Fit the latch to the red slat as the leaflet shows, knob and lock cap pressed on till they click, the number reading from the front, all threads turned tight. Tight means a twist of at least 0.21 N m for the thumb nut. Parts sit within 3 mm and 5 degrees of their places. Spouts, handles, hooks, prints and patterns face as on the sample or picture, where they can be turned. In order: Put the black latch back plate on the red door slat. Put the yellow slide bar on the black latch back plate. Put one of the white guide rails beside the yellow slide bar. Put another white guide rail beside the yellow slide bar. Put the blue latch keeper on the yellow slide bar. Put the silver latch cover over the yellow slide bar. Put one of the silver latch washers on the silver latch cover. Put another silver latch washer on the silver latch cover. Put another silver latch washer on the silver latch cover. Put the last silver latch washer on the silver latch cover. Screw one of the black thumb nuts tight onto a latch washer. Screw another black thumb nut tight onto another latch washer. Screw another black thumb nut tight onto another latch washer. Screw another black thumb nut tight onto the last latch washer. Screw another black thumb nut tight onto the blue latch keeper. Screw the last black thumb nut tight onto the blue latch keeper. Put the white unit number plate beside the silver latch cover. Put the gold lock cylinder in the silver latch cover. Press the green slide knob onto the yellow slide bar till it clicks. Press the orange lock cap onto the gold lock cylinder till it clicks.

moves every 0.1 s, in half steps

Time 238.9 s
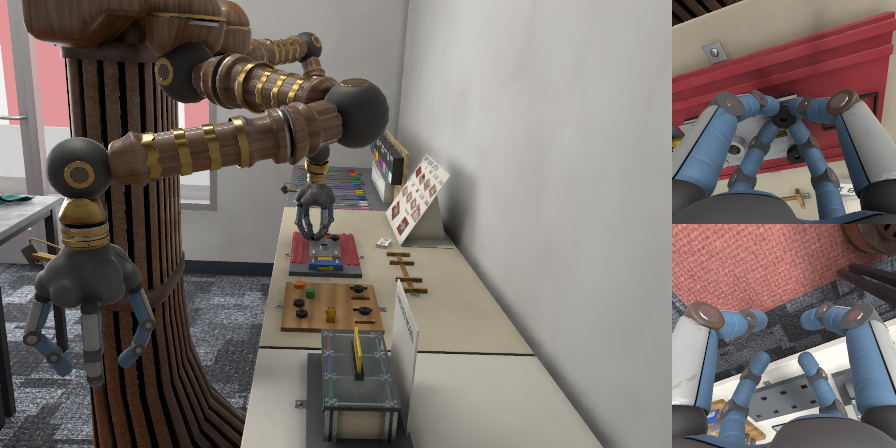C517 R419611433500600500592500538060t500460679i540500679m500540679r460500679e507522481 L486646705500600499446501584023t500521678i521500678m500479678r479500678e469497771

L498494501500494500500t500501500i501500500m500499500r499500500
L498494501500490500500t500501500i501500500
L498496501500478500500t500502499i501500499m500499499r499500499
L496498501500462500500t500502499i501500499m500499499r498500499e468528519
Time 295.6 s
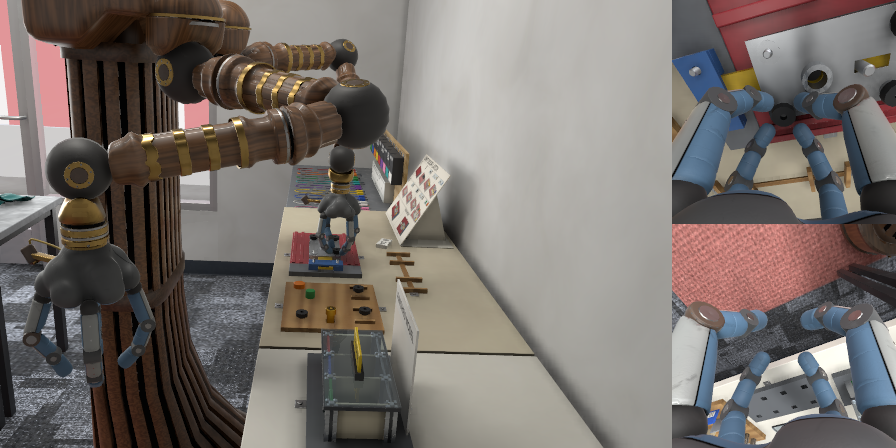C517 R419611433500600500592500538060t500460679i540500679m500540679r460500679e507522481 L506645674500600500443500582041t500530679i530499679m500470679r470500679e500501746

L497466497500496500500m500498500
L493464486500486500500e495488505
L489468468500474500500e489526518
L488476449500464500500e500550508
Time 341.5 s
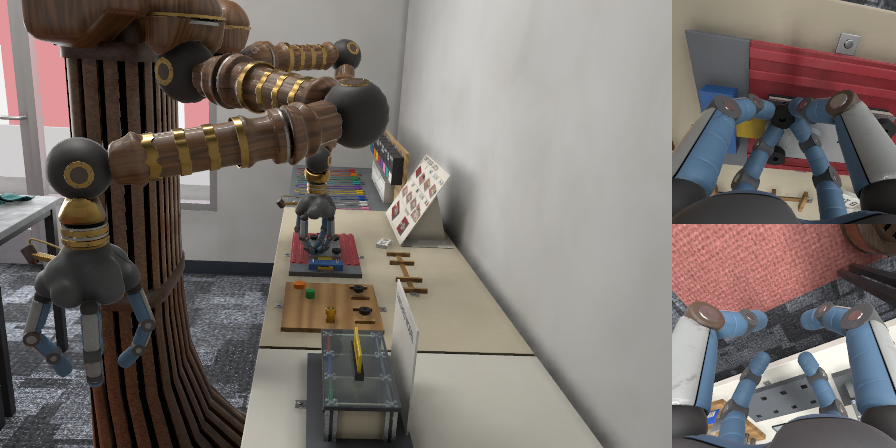C517 R419611433500600500592500538060t500460679i540500679m500540679r460500679e507522481 L488647673500600500420500560020t500520677i522493678m494480677r482505677e503501743

Lt499486492i478519487m516519488r517483489
hold
Lt499486492m518518488
L496496499500520500500e500500498
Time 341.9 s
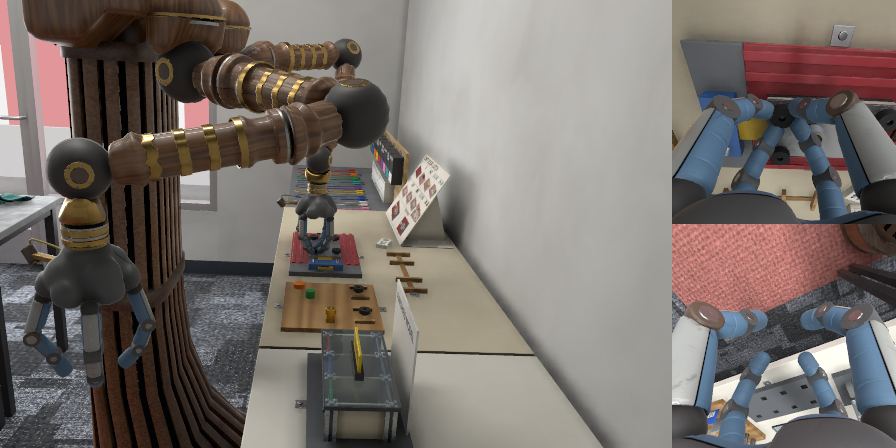C517 R419611433500600500592500538060t500460679i540500679m500540679r460500679e507522481 L488647673500600500423500563020t500520677i522492678m494481677r482506677e503501743

L496496499500558500500e500500500
L494498499500576500500e505496495
L492498500500550500500t499485492i477521486m518516490r515489491
Lt499485491r514493492e503496497
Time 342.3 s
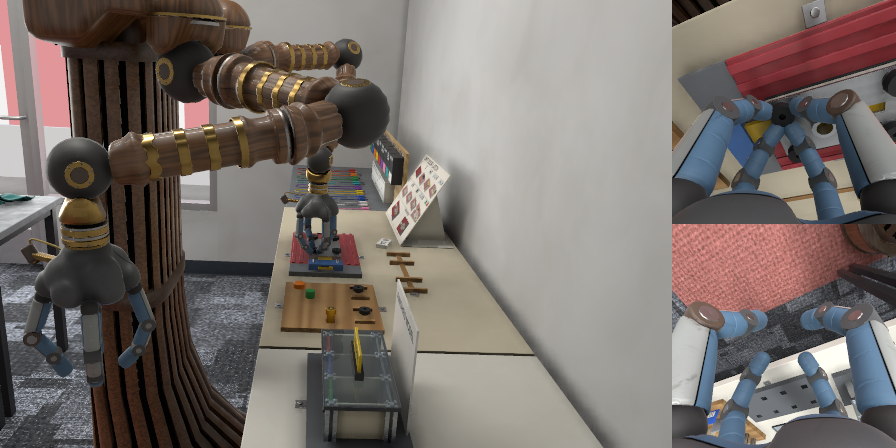C517 R419611433500600500592500538060t500460679i540500679m500540679r460500679e507522481 L489647673500600500452500588020t500522678i522491678m494482676r483496676e504501742

hold
Lt499484491r514494492
L491498502500504500500t499490494i484513491m509511494r509496495
L491496502t500498499i496504499m503502499r502499499e494506509
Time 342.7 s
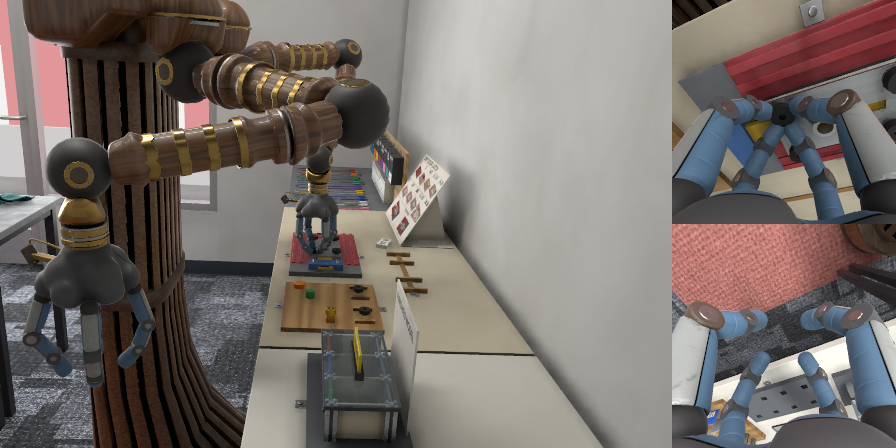C517 R419611433500600500592500538060t500460679i540500679m500540679r460500679e507522481 L489647673500600500453500588020t500522678i522490678m494482676r483496676e503501743

Lt500501500i501500500m500499500r499500500e487512517
L491498502t500501500i502501500m501498500r499499500e487514519
Lt500502500i503502500m502498500r499499500e490512516
Lt500503500i503502500m502498499r499499499e487516517
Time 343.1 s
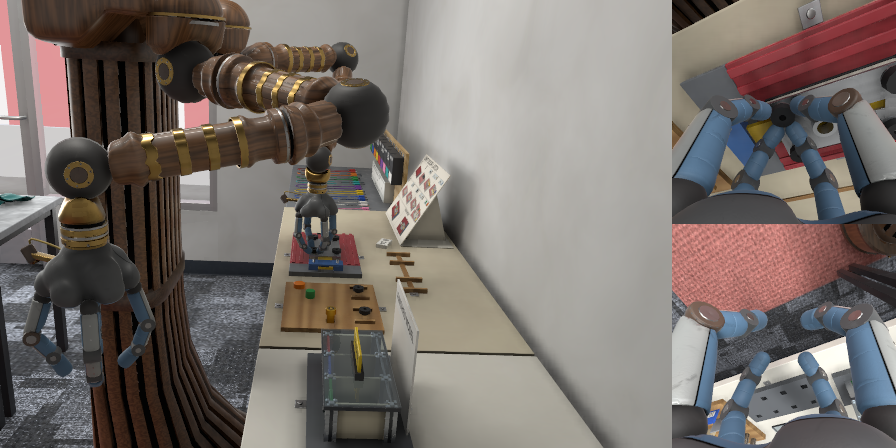C517 R419611433500600500592500538060t500460679i540500679m500540679r460500679e507522481 L488646673500600500454500589025t500524678i524490678m492479677r479496678e500504747

Lt500503500i504501500m503498499r498500499
Lm503498499
L496498501i502500500r498500499
Lr499500499
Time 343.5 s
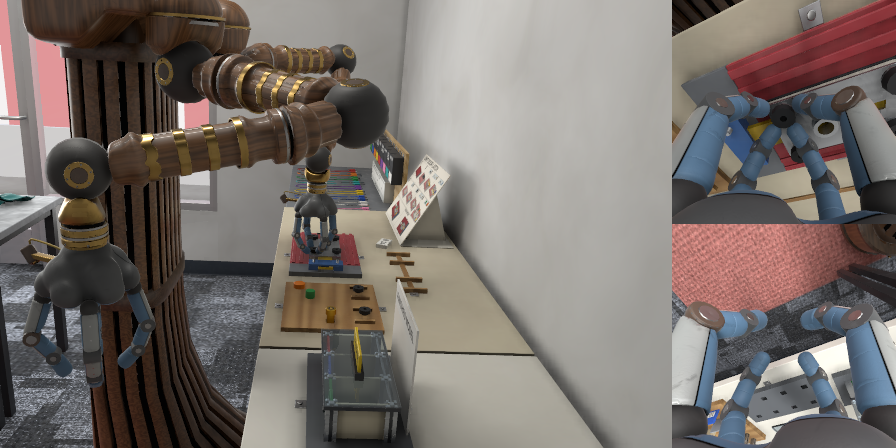C517 R419611433500600500592500538060t500460679i540500679m500540679r460500679e507522481 L488646673500600500454500589031t500527678i527491678m495476676r477496677e499505748

Lm499500500r500500499
L499498504r501500500e494502509
L499490504e488500514
L498480501t500501500i500503500m502498501r498501501e486498513
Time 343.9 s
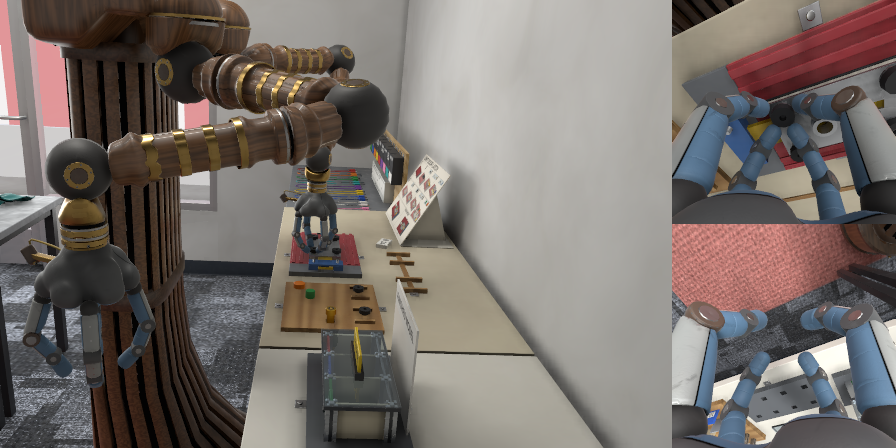C517 R419611433500600500592500538060t500460679i540500679m500540679r460500679e507522481 L488645673500600500454500589031t500527678i528491678m494476676r477496676e498506750

L498476501i501505500r497502501e486492515
L498480501t500501501i501506501m504497502r496503502e486496515
L498488501t500501501i501505501m503497502r496502502
Li501504500m503497501r497502501
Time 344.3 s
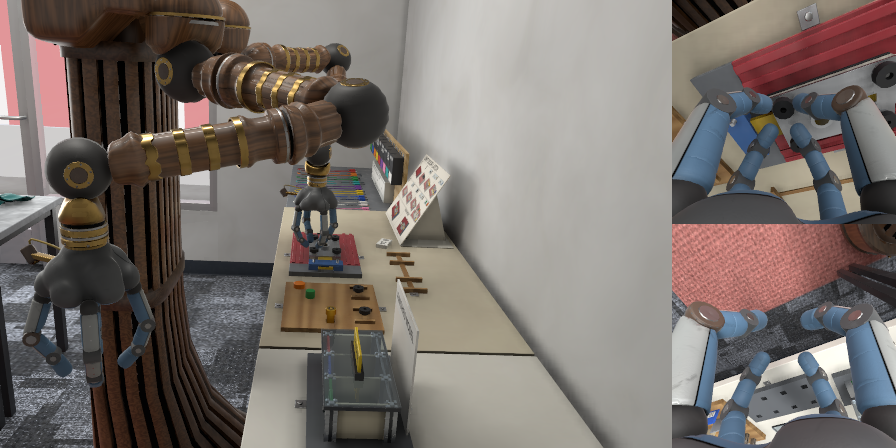C517 R419611433500600500592500538060t500460679i540500679m500540679r460500679e507522481 L488641673500600500454500589034t500528679i528496679m497474678r474498678e495505753

Li500503500m502498501r498501501
hold
Lt500502501i502501501m500498501r497500501
L498500501t500516505i517500505m500484505r476500507
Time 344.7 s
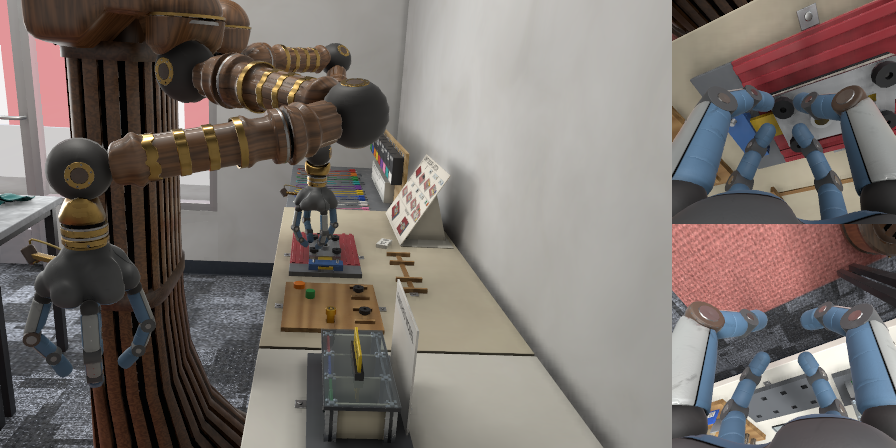C517 R419611433500600500592500538060t500460679i540500679m500540679r460500679e507522481 L488641673500600501454500589040t500530680i530500679m500470679r470500679e495505753

Lt500544507i564500506m500456507r446500507
Lt500562502i589500494m500434502r408500491
Lt500563495i584500481m500436495r413500478
Lt500538493i559500473
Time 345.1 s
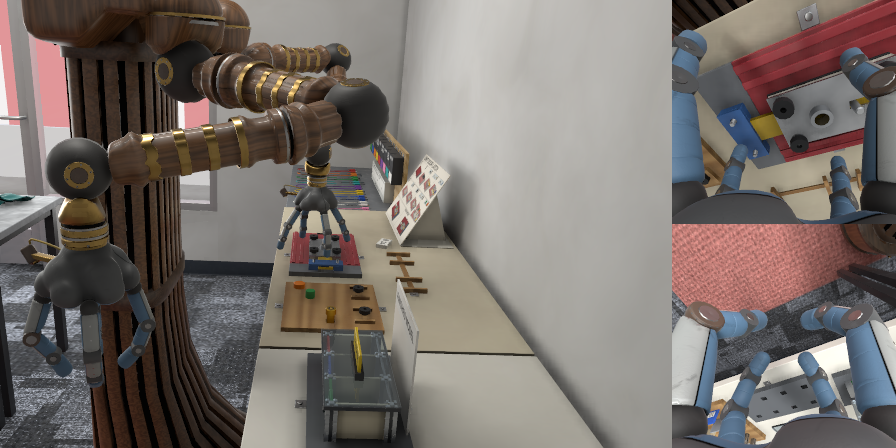C517 R419611433500600500592500538060t500460679i540500679m500540679r460500679e507522481 L488641673500600501454500589180t500601682i623500674m500401683r374500673e495505753

Lt500518495r475500484
Li514500489
Li506500494r495500496
Lt500500499r495500496
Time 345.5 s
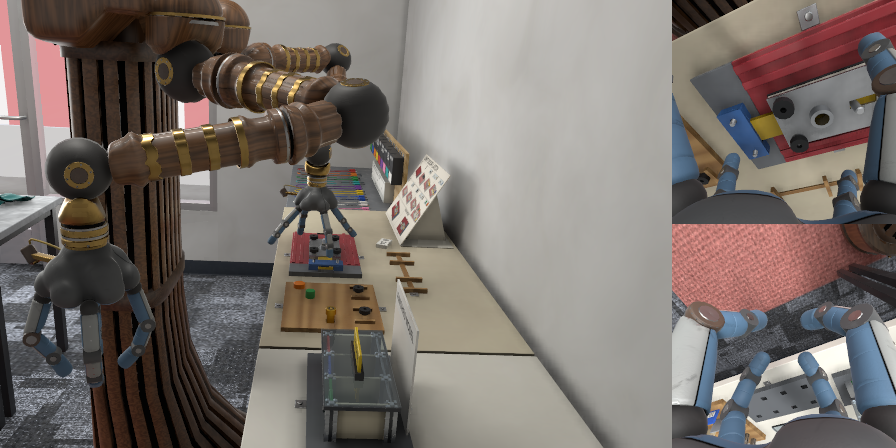C517 R419611433500600500592500538060t500460679i540500679m500540679r460500679e507522481 L488641673500600501454500589195t500610679i644500659m500391679r361500664e495505753

L500496502500498500500t500491500m500503500r492500493
L500488498500490500500t500487500i501500499m500509500
L502480492500478500500t500488500m500511500
L508478484500464500500t500492499m500510499
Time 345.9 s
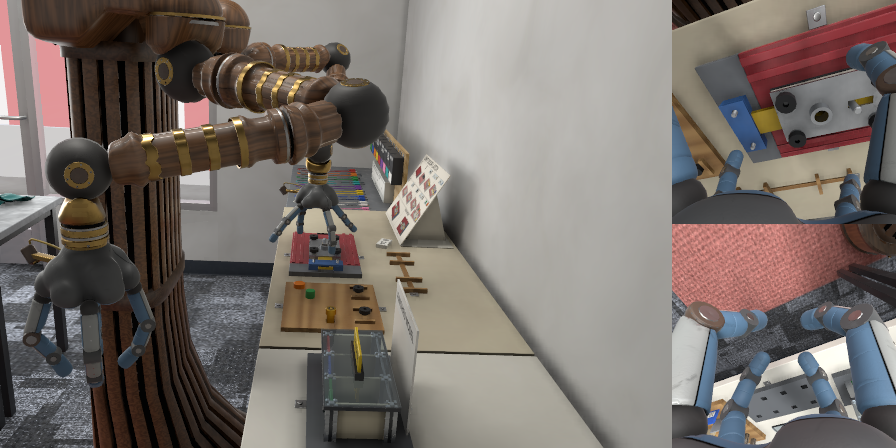C517 R419611433500600500592500538060t500460679i540500679m500540679r460500679e507522481 L489639672500600501447499585178t500598679i646500657m500400680r357500660e494504753

L515482475500450500500t500495500m500510499
L520486464498436500500t500496500m500510499
L524490456499426498500t500495500m500511500e500562502
L524496455500420498500t500493500m500512500e503576495
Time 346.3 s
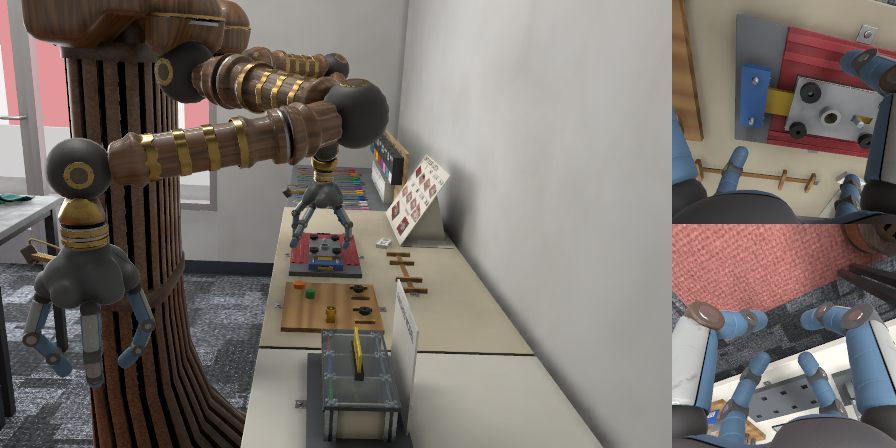C517 R419611433500600500592500538060t500460679i540500679m500540679r460500679e507522481 L494636663500600500410500544156t500590679i646500657m500414679r357500660e494513754

L524498455500418500500t500493500m500513500e503574495
L524500456500416500500t500492500m500512500e502574492
L523502458500416498500t500493500m500512500e502578486
L523502460500416498500t500493500m500512500
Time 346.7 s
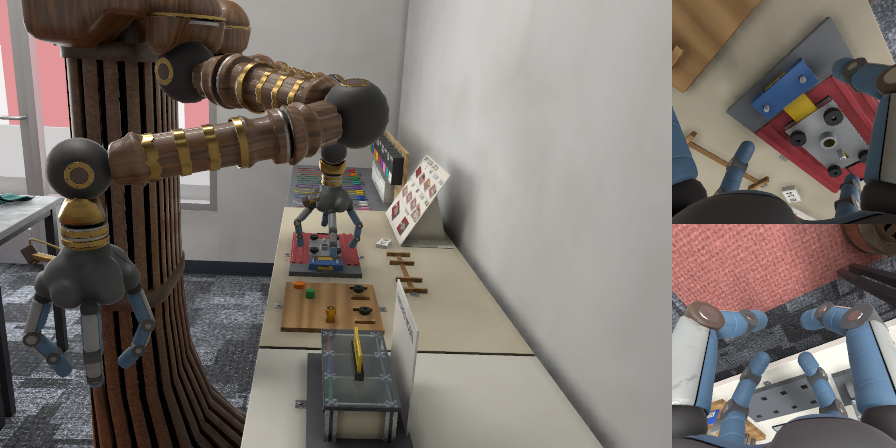C517 R419611433500600500592500538060t500460679i540500679m500540679r460500679e507522481 L500636653499600501402499480131t500580679i646500657m500429679r357500660e494530751

L523502460499414498500t500492500m500512500
L521500460499414498500t500491500m500512500
L522500462500414498500t500492500m500512500e499572473
L522500462500416498500t500489500m500512500e497572470
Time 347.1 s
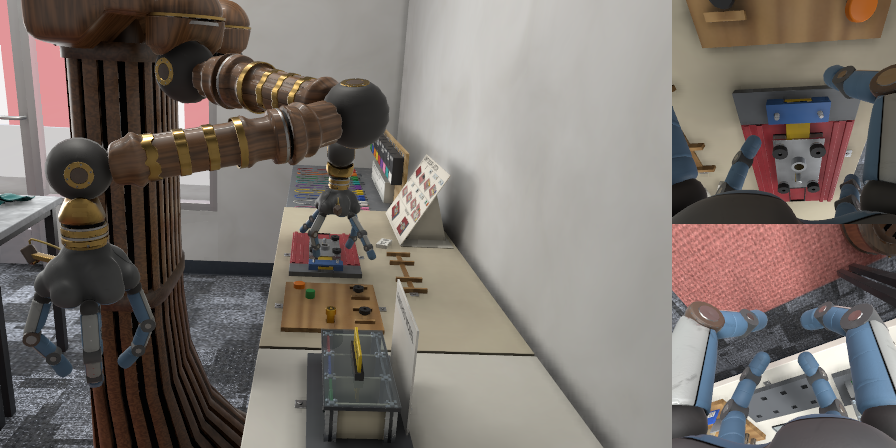C517 R419611433500600500592500538060t500460679i540500679m500540679r460500679e507522481 L505636644499600501435500424106t500570679i646500657m500444679r357500660e494546746

L521502460500416498500t500488500m500512500e498570467
L521502460500416498500t500488500m500512500e499566465
L520502462500414498500t500488500m500512500e497564462
L520500462500414498500t500488500m500512500e496564460
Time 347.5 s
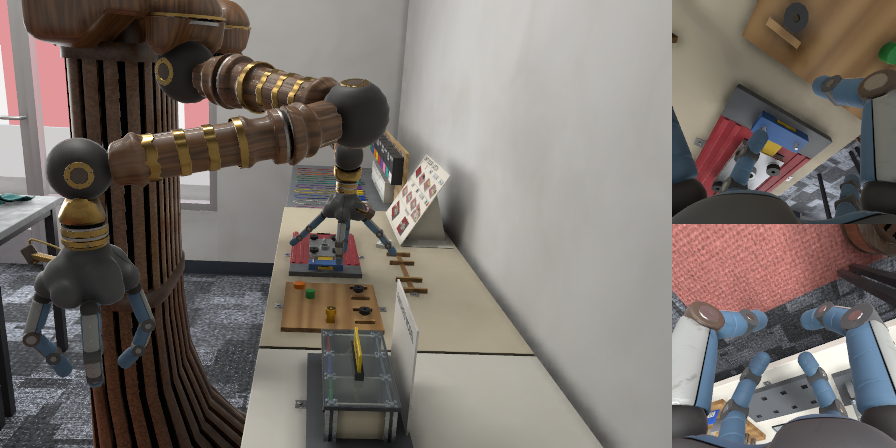C517 R419611433500600500592500538060t500460679i540500679m500540679r460500679e507522481 L510636635499600501496501400076t500554679i646500657m500458679r357500660e494561738

L521500460499416498500t500487500m500512500e493564455
L523502458499416498500t500487500m500505500e494560451
L523502458500416498500t500487500m500505500e495558445
L523502458500416498500t500490499m500502499e494558441
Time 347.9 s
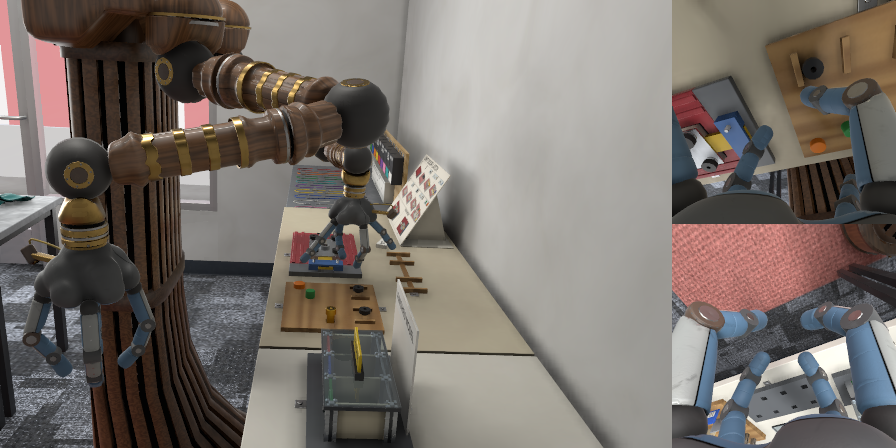C517 R419611433500600500592500538060t500460679i540500679m500540679r460500679e507522481 L516637625499600500558501418051t500537679i646500657m500466679r357500660e492574728

L524506456500416498500t500489495i499500502m500520492r500500499e504540443
L524512456500420498500t500498500i501500500m500501500r498500498e523508452
L523516460500426498500t500494498i498500502m500508497e534486463
L516522471499438498500t500505503i499500500m500492504e518500471
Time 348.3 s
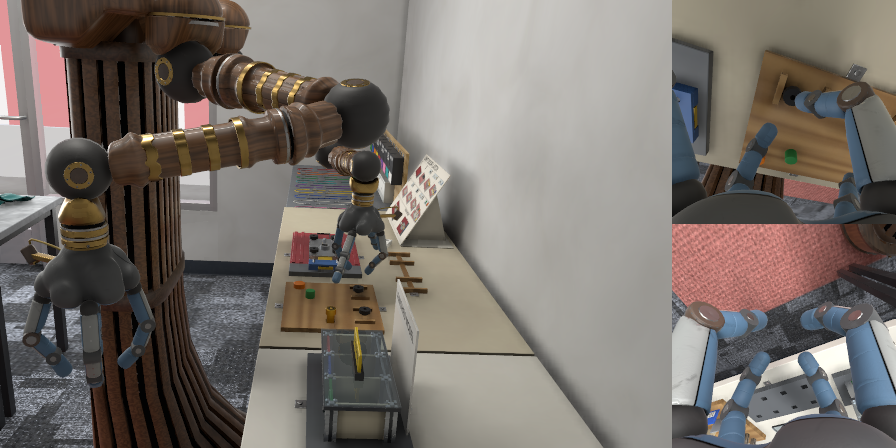C517 R419611433500600500592500538060t500460679i540500679m500540679r460500679e507522481 L521640616499600500594501465035t500530677i645500659m500475676r358500661e496578717

L509526482499452498500t500501501i500500499m500494502r495500496
L502524492498466500500t500501502i502500499r495500496
L498520500500480500500r497500497
hold
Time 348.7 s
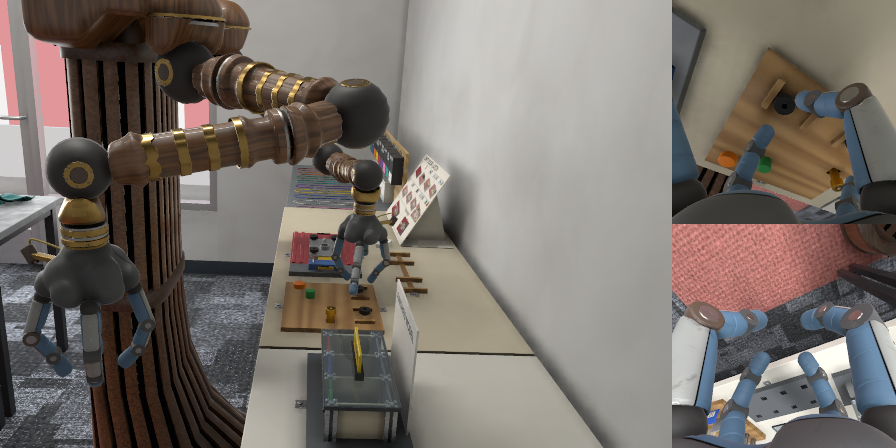C517 R419611433500600500592500538060t500460679i540500679m500540679r460500679e507522481 L522645614499600500599501487043t500532679i646500657m500468679r356500659e494583714

L498502501r498500498
hold
hold
L498504501499498498500
L498512501
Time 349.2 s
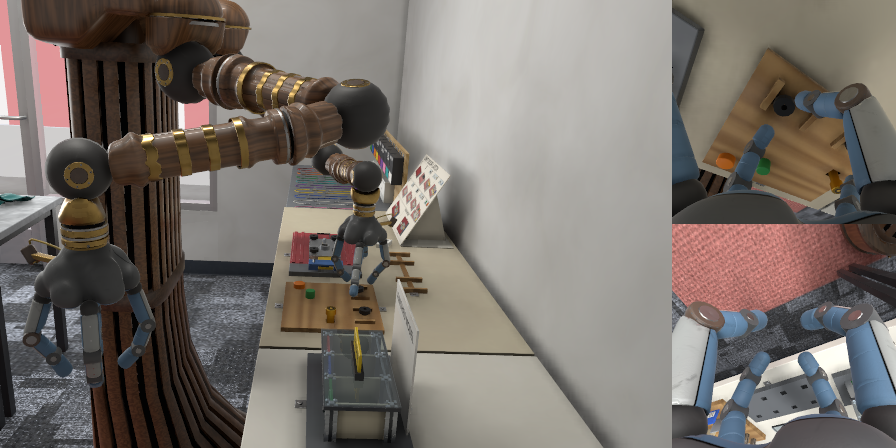C517 R419611433500600500592500538060t500460679i540500679m500540679r460500679e507522481 L522646614500600500599500487043t500531679i646500657m500468679r356500659e493583714

L500518502
L500520502
L498520501
L498516501
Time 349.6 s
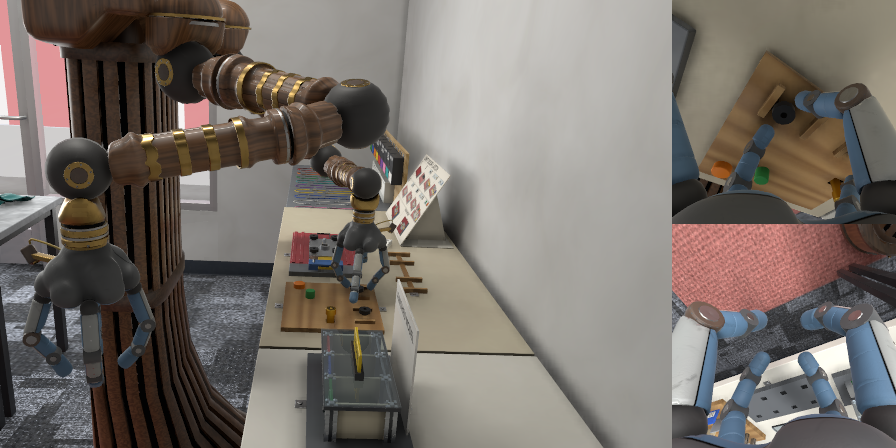C517 R419611433500600500592500538060t500460679i540500679m500540679r460500679e507522481 L522651614500600500599500487043t500531679i646500657m500468679r356500659e492584714

L498510501
L498506501
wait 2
L498500501
hold
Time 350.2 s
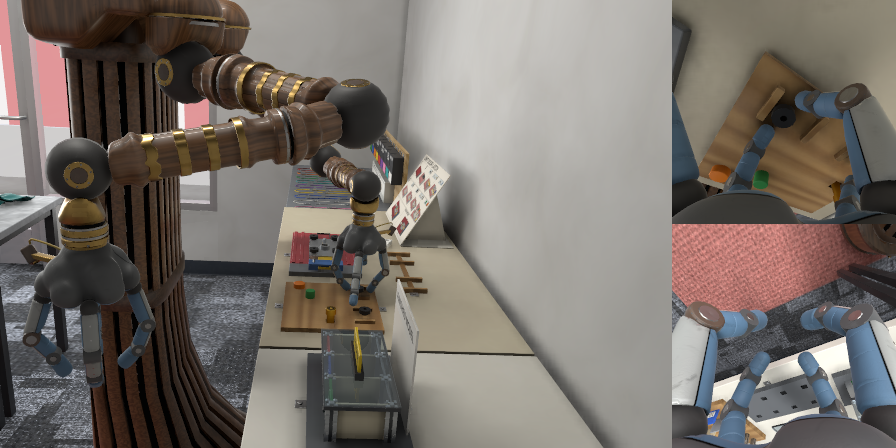C517 R419611433500600500592500538060t500460679i540500679m500540679r460500679e507522481 L522652614500600500599500487043t500531679i646500657m500468679r356500659e492585714

Lt500497500m500502500r498500498
Lt500494500m500504500
Lm500504500
Lt500494500m500505500
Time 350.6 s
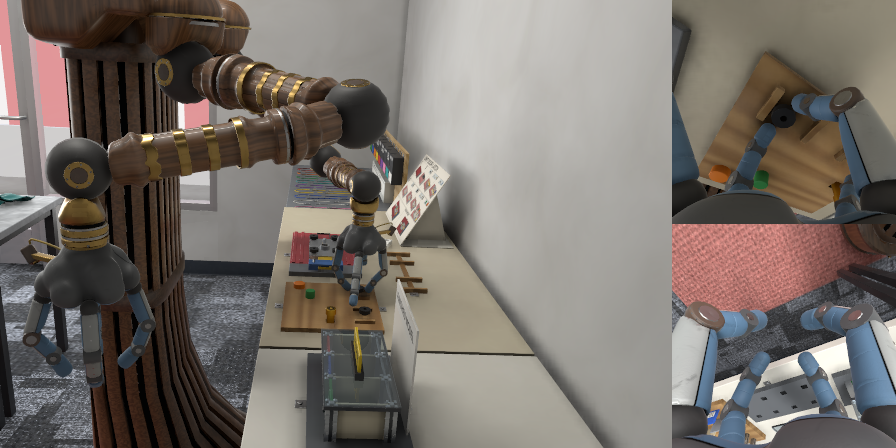C517 R419611433500600500592500538060t500460679i540500679m500540679r460500679e507522481 L522652614500600500599500487034t500526679i646500657m500472679r356500660e492585714

Lt500494500m500505500
Lt500494500m500505500
Lt500494500m500505500
Lt500498499m500502499r498500498
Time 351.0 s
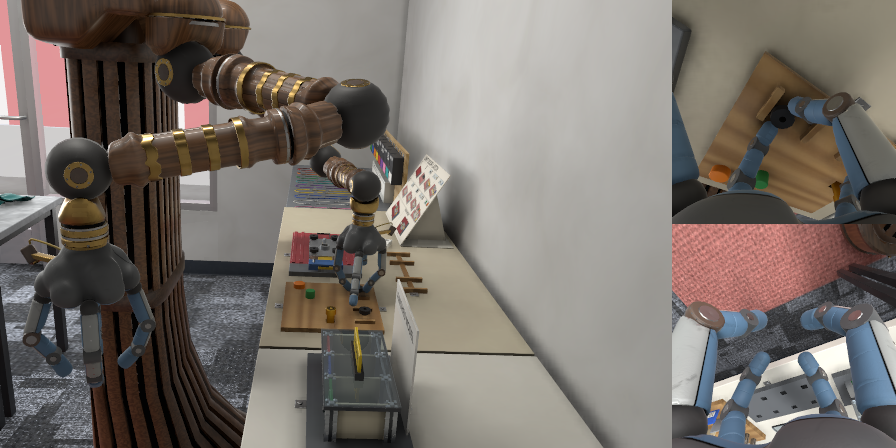C517 R419611433500600500592500538060t500460679i540500679m500540679r460500679e507522481 L522652614500600500599500487026t500520680i646500657m500475680r356500660e492585714

Lt500496497i497500503m500507496r500500499
Lt500493495i493500506m501512493r504500503
L499498504i493500506m501512494r507500505
L497490503t500492496i492500506r506500505
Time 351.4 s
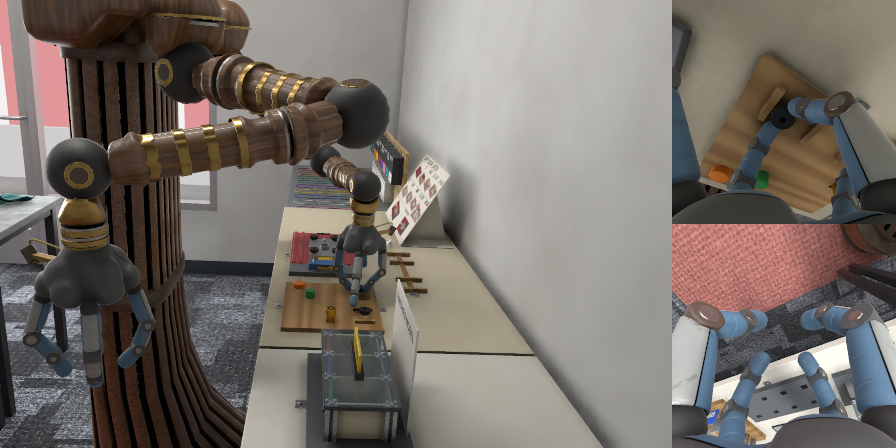C517 R419611433500600500592500538060t500460679i540500679m500540679r460500679e507522481 L522652614500600500599500487024t500520679i640500663m499476678r367500668e492585714

L498484501i492500506r504500503
L498480501i492500506r502500501
L498480501i492500505
L490480499i492500505
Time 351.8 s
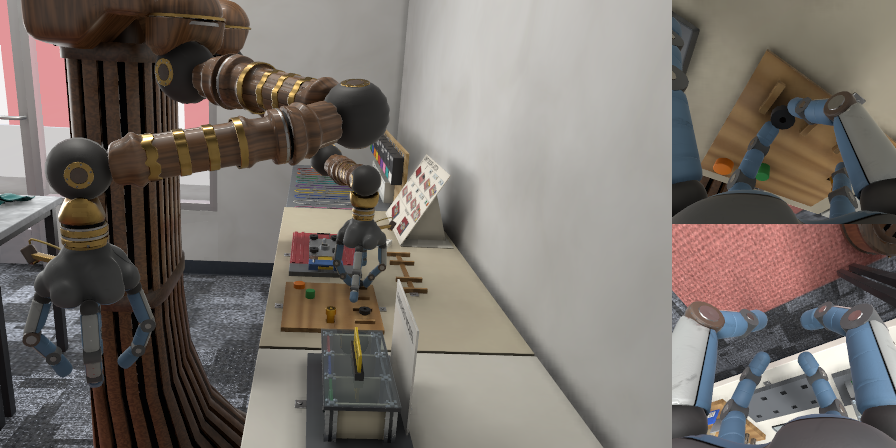C517 R419611433500600500592500538060t500460679i540500679m500540679r460500679e507522481 L522648614501600500599499487024t500520679i630500670m499476678r374500673e493584714

L478484498i492500505r498500498
L466492497i492500504
L460502496
L464510497
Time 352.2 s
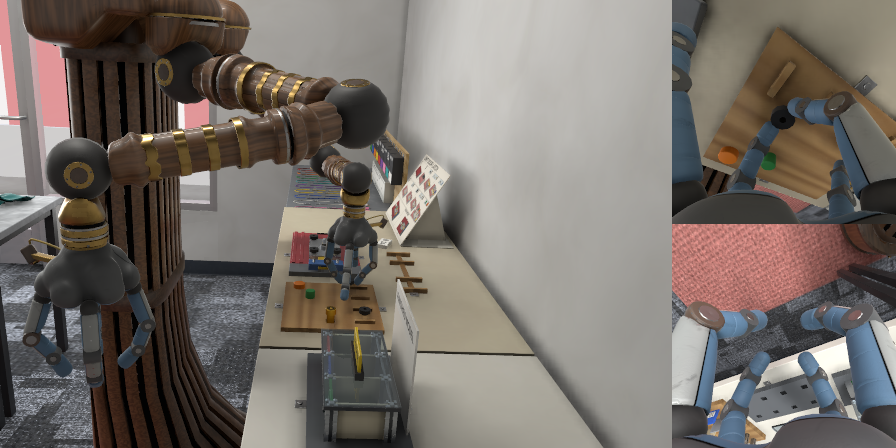C517 R419611433500600500592500538060t500460679i540500679m500540679r460500679e507522481 L516647613501600500599499488024t500520679i621500675m499476678r377500675e491585715

L472518497i495500502e484518496
L485522500
L493522502
L498514501
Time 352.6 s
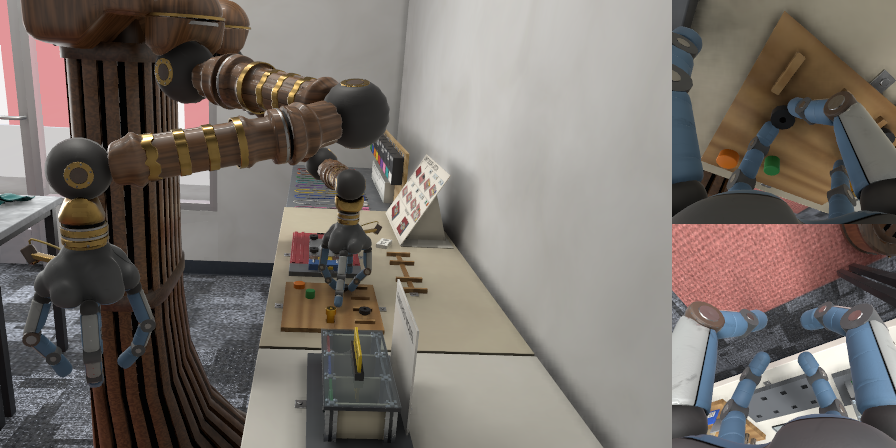C517 R419611433500600500592500538060t500460679i540500679m500540679r460500679e507522481 L512652613500600500599500487024t500520679i617500676m499476678r377500675e489588714

hold
L500498502
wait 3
L498498501t500496498m501506497r497500498
L498496501t500499500m500501500r499500500
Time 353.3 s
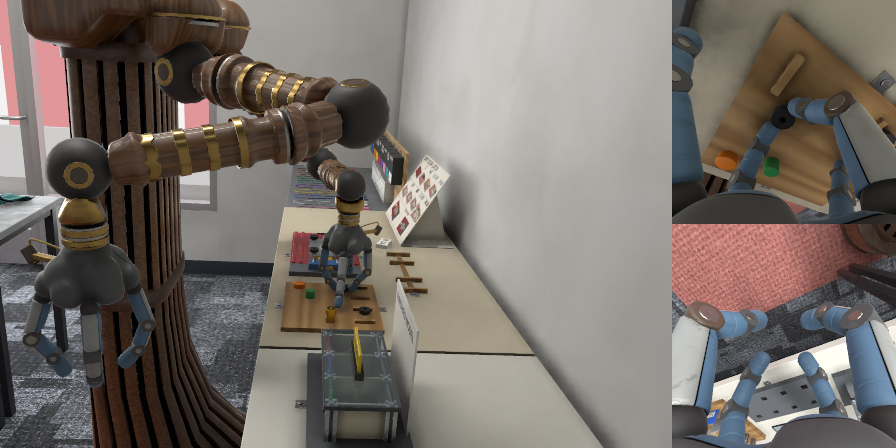C517 R419611433500600500592500538060t500460679i540500679m500540679r460500679e507522481 L512652613500600500599500487024t500520679i616500677m499476678r378500675e489588714

L498498501t500501500m500499500
Lt500502500m500498500r499500499
Lt500502499m500498499
Lt500503500i502500499m500497500
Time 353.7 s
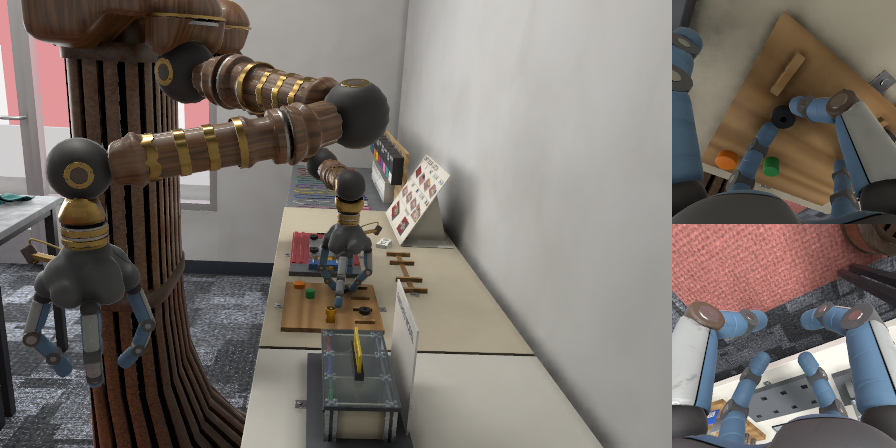C517 R419611433500600500592500538060t500460679i540500679m500540679r460500679e507522481 L512652612500600500599500487029t500523679i616500677m499474678r377500675e489588714

Lt500509500i515500492m500493500r488500492
Li517500491m500495500r484500490
Li517500490m501497500r486500490
Lt500502500i515500489r489500491
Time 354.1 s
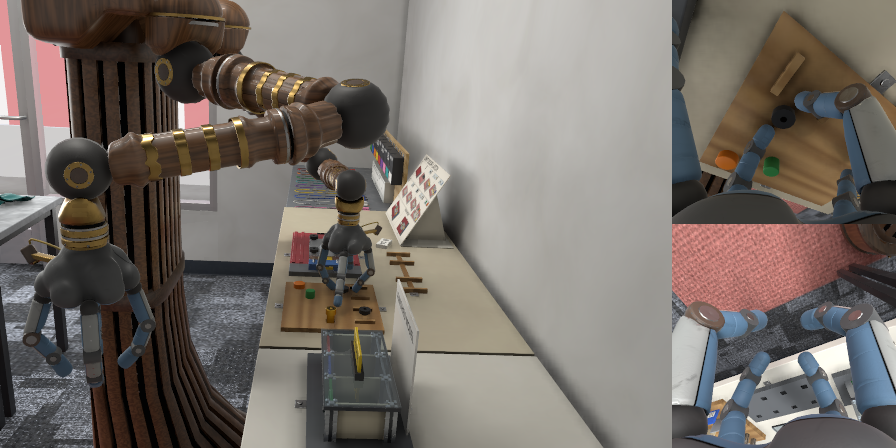C517 R419611433500600500592500538060t500460679i540500679m500540679r460500679e507522481 L512652612500600500599500487043t500531679i635500667m500469678r363500666e489588714

L498496501i512500491r492500493
L498486501i509500493r490500491
L499476504r492500494
L499482504r497500497
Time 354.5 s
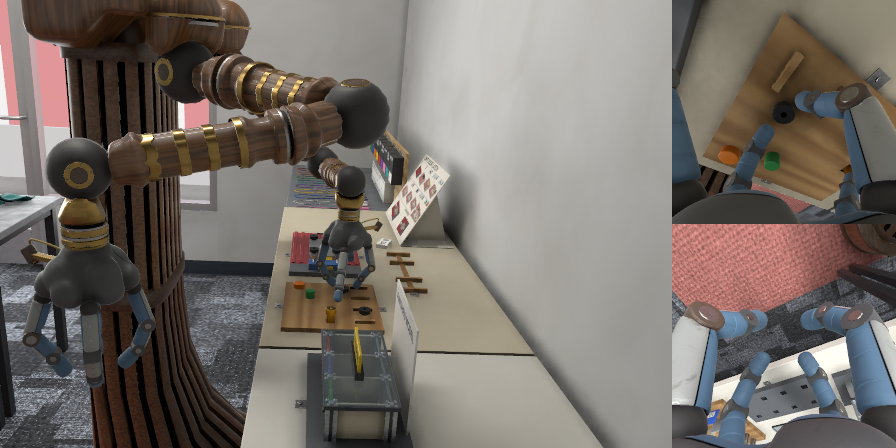C517 R419611433500600500592500538060t500460679i540500679m500540679r460500679e507522481 L512649613501600500599499487043t500531679i645500658m500469678r357500660e489587714

L498494501r496500496
hold
hold
L501486496500498500500i501500499
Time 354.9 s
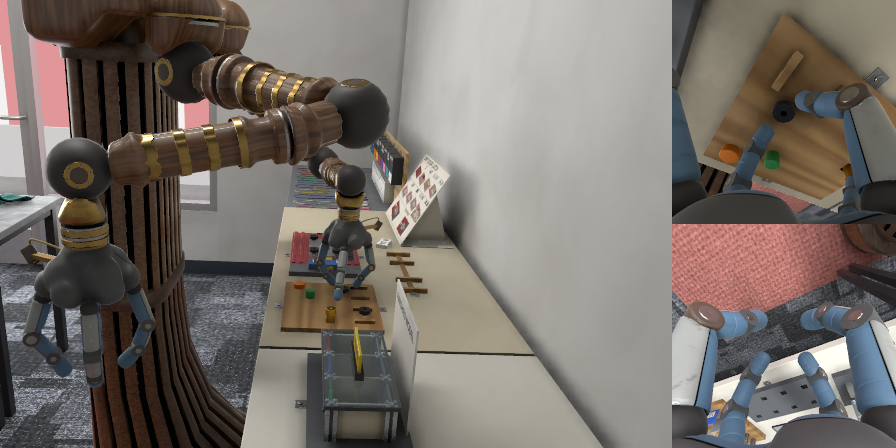C517 R419611433500600500592500538060t500460679i540500679m500540679r460500679e507522481 L512648612500600500599500488043t500531679i645500658m500469678r355500658e490587714

L503472488500496500500e526478488
L508468475500494500500e545464478
L514472460500492500500e545472462
L520476445500488500500
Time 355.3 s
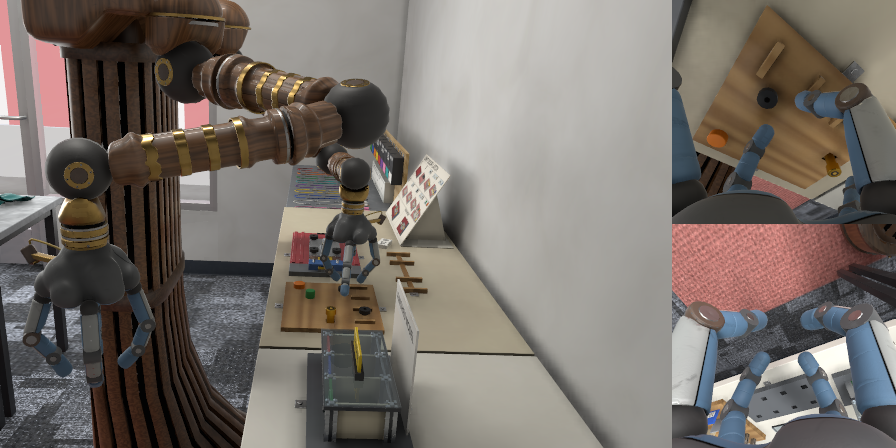C517 R419611433500600500592500538060t500460679i540500679m500540679r460500679e507522481 L515642605500600500600500493043t500531679i645500659m500469678r354500658e497582709

L525478436500486500500
L527482428500484500500
L528488424498484500500
L526494430498486500500
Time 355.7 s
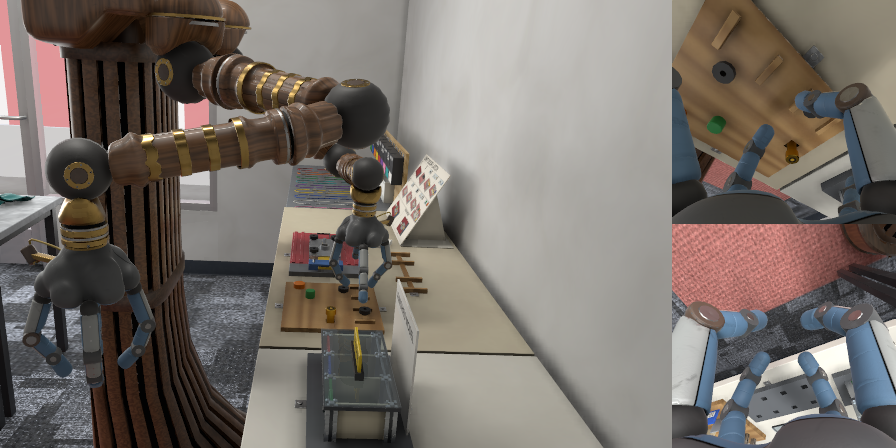C517 R419611433500600500592500538060t500460679i540500679m500540679r460500679e507522481 L521639589499600501600501505043t500531679i645500659m500469678r354500658e504580693

L523502442498488500500
L517512457499490498500
L511520472499494498500
L503524486499496498500
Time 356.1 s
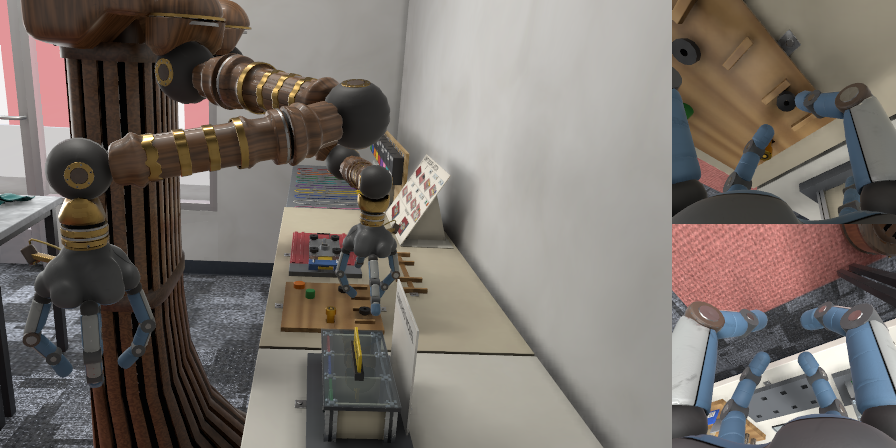C517 R419611433500600500592500538060t500460679i540500679m500540679r460500679e507522481 L525642580499600501599501512043t500531679i645500659m500469678r354500658e506579682

L501524496
L498516500498498500500
hold
hold
hold
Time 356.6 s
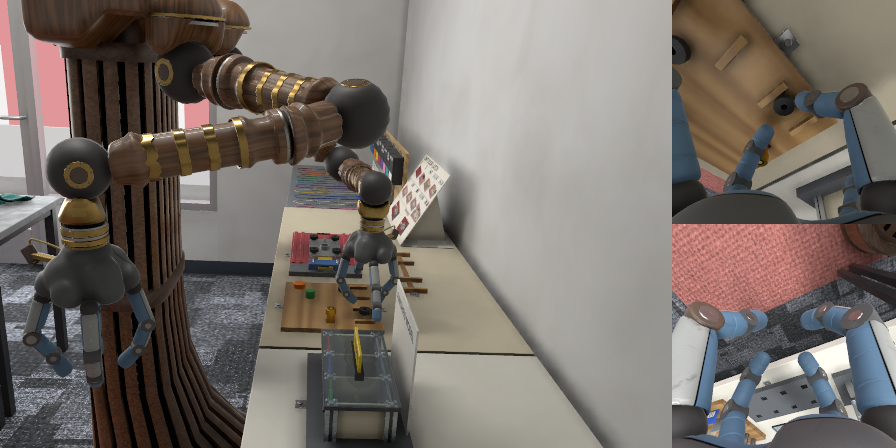C517 R419611433500600500592500538060t500460679i540500679m500540679r460500679e507522481 L525645579500600500599500513043t500531679i645500659m500469678r354500658e505580682

L498504501
L496510501499498498500
L496518501
L497522503
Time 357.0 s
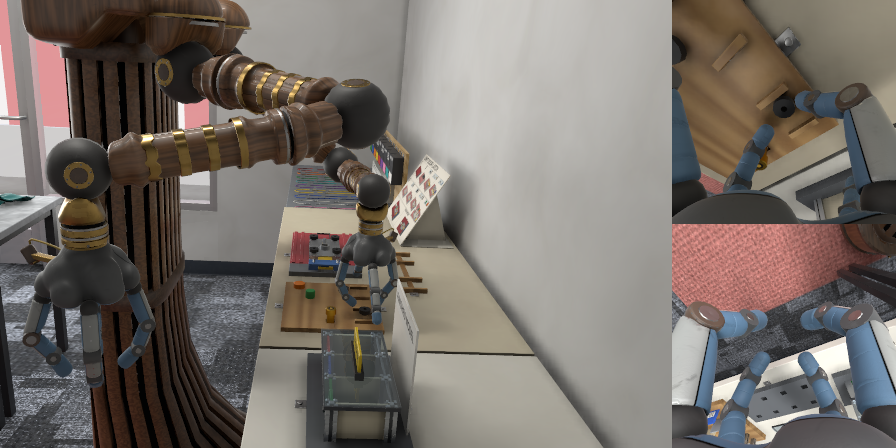C517 R419611433500600500592500538060t500460679i540500679m500540679r460500679e507522481 L525648579500600500599500514043t500531679i645500659m500469678r354500658e504582682

L499518504
L500514502
L498510501
L498508501
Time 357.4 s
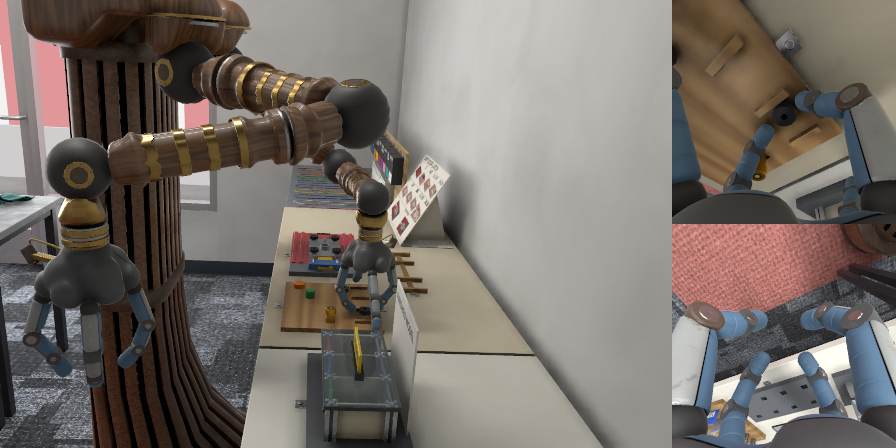C517 R419611433500600500592500538060t500460679i540500679m500540679r460500679e507522481 L525652579500600500599500514043t500531679i645500659m500469678r354500658e503583682

hold
hold
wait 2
Lt500497500m500501501
Lt500495500m500504501
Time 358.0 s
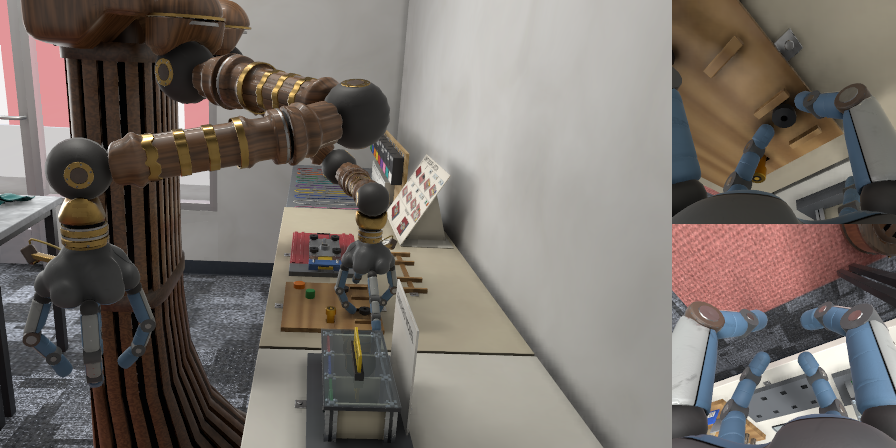C517 R419611433500600500592500538060t500460679i540500679m500540679r460500679e507522481 L525652579501600499599500514041t500530679i645500659m500469679r354500658e503583682

Lt500495500
Lt500495500m500506500
Lt500495500m500506499
Lt500495500m500506499
